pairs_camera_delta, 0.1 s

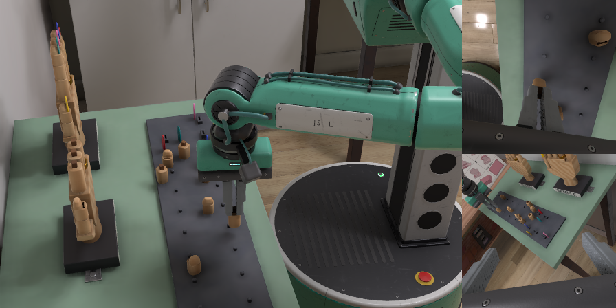R -63 -395 1351, -23 93 -28, -80 -2 61, 110. L 5 84 1071, 1 79 62, -100 5 -5, 6. Base. Camera 787, 0 -79 -62

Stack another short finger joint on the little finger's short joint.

R: position x=+0 y=+0 z=+0 rotation rx=-0.1 ry=+0.0 rz=+0.0 | L: position x=-17 y=-36 z=-25 rotation rx=+0.0 ry=-0.6 rz=-0.5 grip=-6
